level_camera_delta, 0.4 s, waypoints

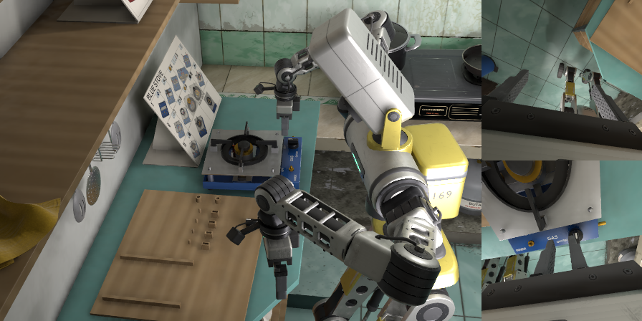R 83 1195 1717, -1 100 0, 11 0 99, 24. L 25 1017 947, 0 100 0, -11 0 99, 110. Base. Camera 1338, -3 61 79, 100 5 0

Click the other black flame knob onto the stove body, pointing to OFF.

R402491371500503499500 L500500500 B500500500
